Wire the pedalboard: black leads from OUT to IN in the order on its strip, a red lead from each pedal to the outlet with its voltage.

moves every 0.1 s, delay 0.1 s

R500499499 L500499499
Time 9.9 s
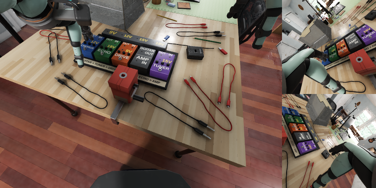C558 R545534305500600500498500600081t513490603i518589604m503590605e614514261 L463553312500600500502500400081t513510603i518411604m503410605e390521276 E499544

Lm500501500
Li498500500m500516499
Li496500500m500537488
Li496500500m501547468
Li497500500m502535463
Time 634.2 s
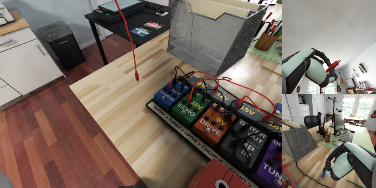C551 R624547288451577542565500576000t514534590i516544591m506537557e619528180 L488455325597523492476591467001t518471590i517452592m505462552e393508285 E516538

hold
hold
hold
hold
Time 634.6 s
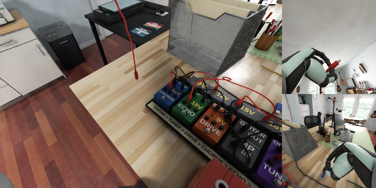C551 R624547288451577542565500576000t514534590i516544591m506537557e619528180 L488455325597523492476591467001t518471590i517452592m505462552e393508285 E516538

hold
hold
hold
hold
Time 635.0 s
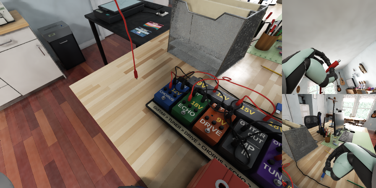C551 R624547288451577542565500576000t514534590i516544591m506537557e619528180 L488455325597523492476591467001t518471590i517452592m505462552e393508285 E516538

Lt500492496i500509494
hold
hold
hold
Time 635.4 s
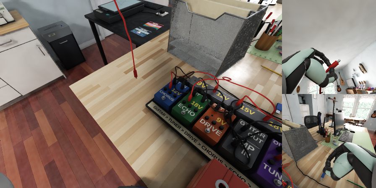C551 R624547288451577542565500576000t514534590i516544591m506537557e619528180 L488455325597523492476591467001t518471590i517452591m505462552e393508285 E516538

hold
hold
hold
hold
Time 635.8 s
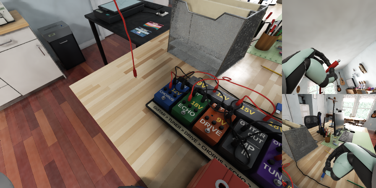C551 R624547288451577542565500576000t514534590i516544591m506537557e619528180 L488455325597523492476591467001t518471590i516452591m505462552e393508285 E516538

hold
hold
hold
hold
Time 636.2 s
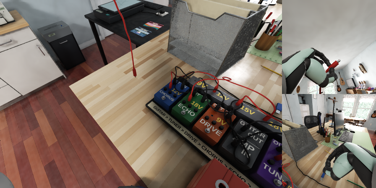C551 R624547288451577542565500576000t514534590i516544591m506537557e619528180 L488455325597523492476591467001t518471590i516452591m505462552e393508285 E516538

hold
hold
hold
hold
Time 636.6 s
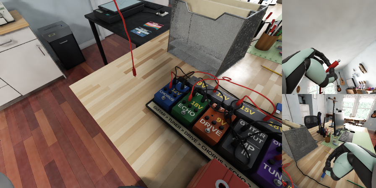C551 R624547288451577542565500576000t514534590i516544591m506537557e619528180 L488455325597523492476591467001t518471590i516452591m505462552e393508285 E516538

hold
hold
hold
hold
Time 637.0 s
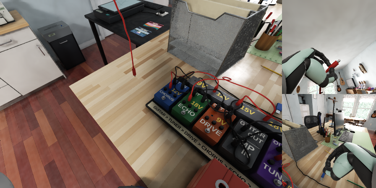C551 R624547288451577542565500576000t514534590i516544591m506537557e619528180 L488455325597523492476591467001t518471590i516452591m505462552e393508285 E516538

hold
L498501498
L496505496t499492497
L494510494501500500500
L493515493
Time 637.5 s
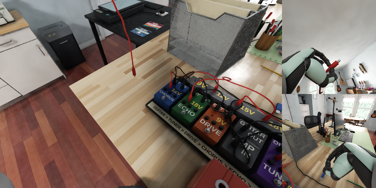C551 R624547288451577542565500576000t514534590i516544591m506537557e619528180 L488457324597523492476591467001t517471590i516452591m505462552e392509284 E516538

L491520491502501501500
L490523490
L489524490502500501500t501490495i501510493
L489524490502500501500t501488494i501512492
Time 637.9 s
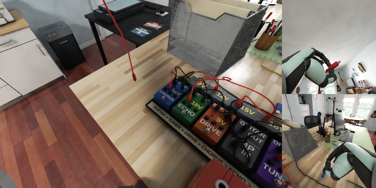C551 R624547288451577542565500576000t514534590i516544591m506537557e619528180 L485466321597523492475592469001t516471591i517452591m505462552e386514282 E516538

L490524489502501501500t502486493i502513491
L490524489502501501500t502484491i502515489
L490524489502501501500t502483490i502516488
L490524490502501501500t502482490
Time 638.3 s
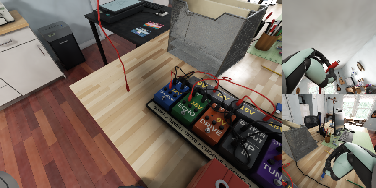C551 R624547288451577542565500576000t514534590i516544591m506537557e619528180 L480479317597525493474592472001t516470590i515452591m505462552e378521274 E516538

L490524490502501501500
L490524489502501501500i504517488
L491522490502501501500
L492520492
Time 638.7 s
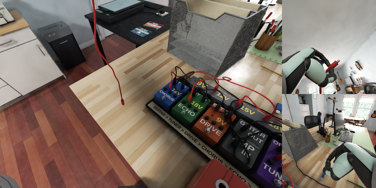C551 R624547288451577542565500576000t514534590i516544591m506537557e619528180 L476488313596526492473593474000t517470590i516452591m505462552e375523269 E516538

L494517494501500501500
L497513496501500501500
L499509497501501501500t501487492i503514490
L499508499t500491496i502510494
